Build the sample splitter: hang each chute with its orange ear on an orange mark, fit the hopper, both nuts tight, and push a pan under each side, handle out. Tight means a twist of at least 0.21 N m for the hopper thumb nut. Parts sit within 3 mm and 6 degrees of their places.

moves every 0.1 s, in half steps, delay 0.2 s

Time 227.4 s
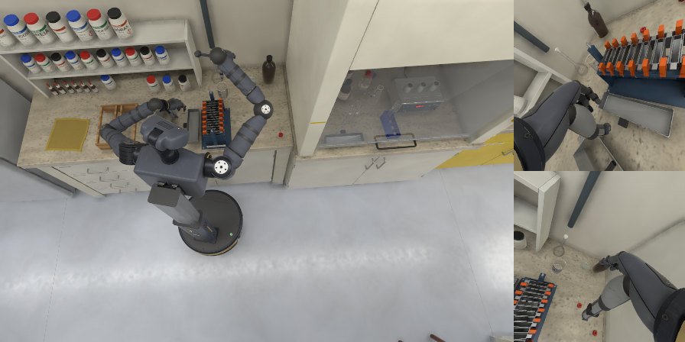C570 R458801502500600500518500598096t515488623i521606624m504606625r487607622l472604602e508789431 L384878482500600500436500423029t515483625i515424626m506457574r490460566l478461559e296851436

R500456500e500456500 L500456500e500456500
R500466500e504462498 L500468500e498460496
R502482499e504476498 L500484500e498474495
R502496499 L500496500
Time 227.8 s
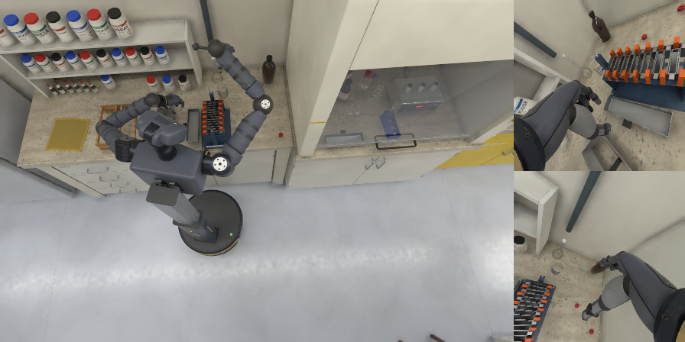C570 R458789502500600500518500598096t515488623i521606624m504606625r487607622l472604602e507779431 L384866482500600500436500423029t515483625i515424626m506457574r490460566l478461559e296841437

hold
hold
hold
hold
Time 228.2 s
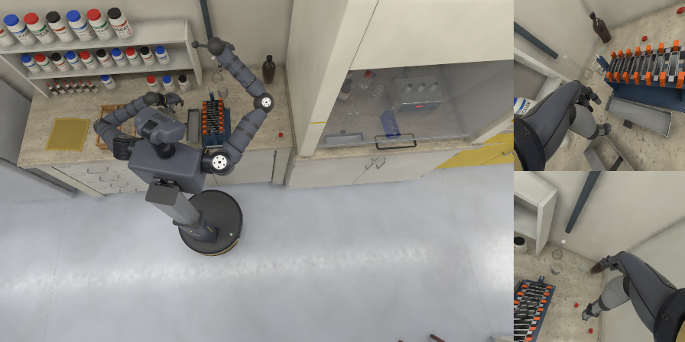C570 R458787502500600500518500598096t515488623i521606624m504606625r487607622l472604602e508776431 L384864482500600500436500423029t515483625i515424626m506457574r490460566l478461559e296838436

Lt500502500i500497501m500500503
Lt500510501i502488501m499497518
Lt500520500i505479500m499481539
Lt500524498i506478498m500448545
